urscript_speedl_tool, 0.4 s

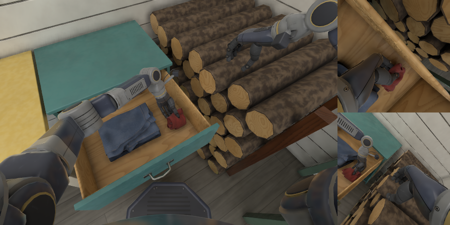R 232 355 421, -5 100 5, -65 -7 76, 43, tips 15 18 125, 21 76 125, 4 76 126, -12 77 121, -28 78 109. L 39 646 382, 50 50 -71, 1 -82 -57, 0, tips 20 -42 123, 20 -59 127, 3 -55 126, -12 -52 120, -28 -52 109. Base. Head 0 58. Camera 1312, 0 85 53, 100 0 0

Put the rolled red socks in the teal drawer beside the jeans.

speedl(in_tool([0.000, 0.000, 0.000, 0.00, 0.00, 0.00]), a=5) # right
rq_move(139) # right
set_thumb([0.000, 0.000, 0.000]) # right
set_index([0.000, 0.000, 0.000]) # right
set_middle([0.000, 0.000, 0.000]) # right
set_ring([0.000, 0.000, 0.000]) # right
set_little([0.000, 0.000, 0.000]) # right
speedl(in_tool([-0.005, 0.000, -0.006, 0.01, -0.02, 0.02]), a=5) # left
rq_move(200) # left
set_thumb([-0.009, 0.061, 0.013]) # left
set_index([0.001, -0.039, 0.004]) # left
set_middle([-0.001, -0.030, 0.003]) # left
set_ring([0.000, -0.019, 0.000]) # left
set_little([0.000, -0.027, 0.000]) # left
set_base([0.000, 0.000, 0.000])
set_head([0.00, 0.00])
